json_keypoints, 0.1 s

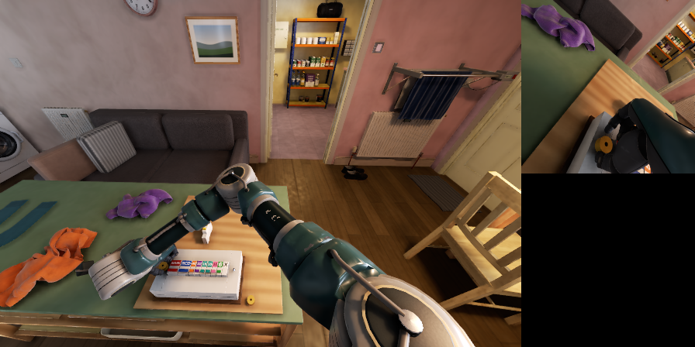R 527 28 897, 0 -1 -100, 76 -65 1, 18, tips 14 23 124, 15 69 126, 6 44 72, -10 40 64, -22 40 58. Base. Camera 121 -56 1490, 61 -49 -62, -63 -78 0
{"arm": {"points": [526.9, 28.7, 1016.6, 512.3, 40.0, 896.5, 541.2, 15.3, 896.7], "thumb": [14.2, 23.3, 124.4], "index": [15.2, 68.8, 125.5], "middle": [6.3, 43.7, 71.8], "ring": [-9.6, 40.5, 64.1], "little": [-21.5, 40.0, 58.4]}, "base": [0.0, 0.0, 0.000]}

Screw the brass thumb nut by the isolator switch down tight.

{"arm": {"points": [537.9, 36.6, 1016.5, 524.2, 47.3, 896.4, 551.6, 23.8, 896.6], "thumb": [14.8, 25.5, 124.2], "index": [15.1, 68.1, 125.5], "middle": [6.3, 43.7, 73.8], "ring": [-9.7, 40.5, 65.4], "little": [-21.8, 40.2, 58.2]}}
